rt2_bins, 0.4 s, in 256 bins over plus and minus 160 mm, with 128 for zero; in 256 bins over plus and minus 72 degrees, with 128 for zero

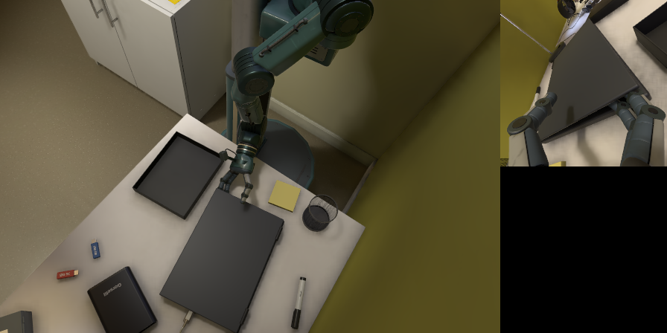R 72 -421 58, 23 -92 -31, -78 2 -62, 69, tips 0 -42 122, 10 48 123, -10 35 123. Camera 240 -726 976, -17 41 -90, 87 49 6

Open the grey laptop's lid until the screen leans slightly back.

0 128 133 122 119 150 140 82 128 128 128 128 124 128 128 133 127
